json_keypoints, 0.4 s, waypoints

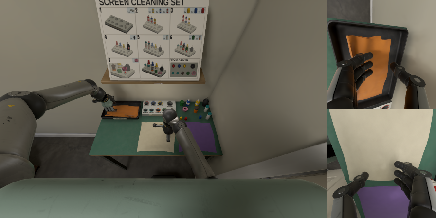R 445 -29 46, 0 0 -100, 100 -1 0, 60, tips 0 -40 145, 23 38 146, 0 38 147, -23 37 146. L 678 398 57, 30 0 -95, 95 0 30, 40, tips 0 29 145, 23 -28 147, 0 -28 147, -23 -28 147. Base. Head 0 54. Camera 128 2 787, 58 0 -81, 0 -100 0
{"right": {"points": [445.1, -29.2, 166.4, 405.2, -28.9, 46.4, 485.1, -29.4, 46.5], "thumb": [0.0, -39.8, 144.8], "index": [23.0, 37.6, 146.4], "middle": [0.0, 37.7, 146.6], "ring": [-23.0, 37.5, 146.5]}, "left": {"points": [641.6, 398.1, 170.8, 706.6, 397.4, 65.6, 649.6, 397.6, 47.4], "thumb": [0.0, 29.5, 145.2], "index": [23.0, -28.1, 146.7], "middle": [0.0, -28.0, 146.5], "ring": [-23.0, -28.0, 146.6]}, "base": [0.0, 0.0, 0.000], "head": [0.001, 0.948]}

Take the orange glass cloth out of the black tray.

{"right": {"points": [445.2, -29.5, 166.3, 405.4, -29.0, 46.3, 485.2, -29.5, 46.3], "thumb": [0.0, -39.7, 145.3], "ring": [-23.0, 37.9, 146.5]}, "left": {"points": [642.1, 401.6, 171.1, 707.3, 401.0, 66.0, 649.8, 401.1, 47.7], "thumb": [0.0, 30.0, 145.1], "index": [23.0, -28.6, 146.6], "middle": [0.0, -28.9, 146.5], "ring": [-23.0, -28.2, 146.5]}, "base": [0.1, 0.0, 0.000]}
